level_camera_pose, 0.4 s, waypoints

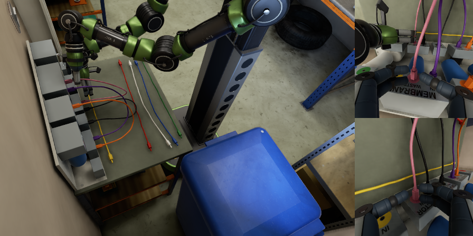R -298 1018 731, 20 80 -57, 38 -60 -71, 18, tips 0 -18 130, 12 17 130, -12 17 130. L -314 818 674, -25 97 2, 39 12 -91, 18, tips 0 18 129, 12 -17 130, -12 -17 130. Base. Camera 1084, 12 84 53, 99 -14 0
R425755433520580443538440429018t500500500i500500500m500500500 L422705418475597502539512409018t500500500i500500500m500500500 B500500500

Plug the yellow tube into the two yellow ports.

R430749451516581444540443428018 L448696405449586510531529409018
